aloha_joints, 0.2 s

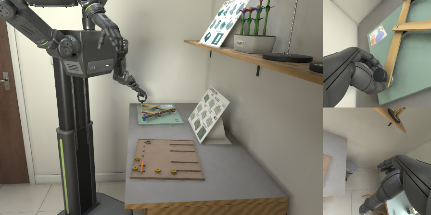R joints -2 123 23 116 -74 62 -141, 452 -304 582, 0 0 -100, 100 0 0, 81, tips 13 -10 103, 18 89 104, 3 90 105, -11 90 102, -24 88 86. L joints -25 28 111 43 52 -66 -77, -82 697 60, 1 0 -100, -69 -73 0, 28, tips 12 -19 104, 20 -59 106, 6 -60 105, -9 -35 47, -18 -35 43. Torso joints 916. Base. Camera 1067 -1019 657, -46 83 -30, 87 50 3
[-0.439, 0.491, 1.930, 0.747, 0.908, -1.145, -1.352, 0.35, 0.012, -0.019, 0.104, 0.020, -0.059, 0.106, 0.006, -0.060, 0.105, -0.009, -0.035, 0.047, -0.018, -0.035, 0.043, -0.032, 2.139, 0.409, 2.025, -1.297, 1.087, -2.453, 1.00, 0.013, -0.010, 0.103, 0.018, 0.089, 0.104, 0.003, 0.090, 0.105, -0.011, 0.090, 0.102, -0.024, 0.088, 0.086, 0.916, 0.000, 0.000, 0.000]

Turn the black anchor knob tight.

[-0.287, 0.341, 1.931, 1.075, 0.600, -0.995, -0.784, 0.38, 0.012, -0.017, 0.104, 0.020, -0.061, 0.106, 0.006, -0.062, 0.105, -0.009, -0.036, 0.047, -0.018, -0.035, 0.043, -0.032, 2.139, 0.409, 2.025, -1.297, 1.087, -2.453, 1.00, 0.013, -0.010, 0.103, 0.018, 0.089, 0.104, 0.003, 0.090, 0.105, -0.011, 0.090, 0.102, -0.024, 0.088, 0.086, 0.915, 0.000, 0.000, 0.000]
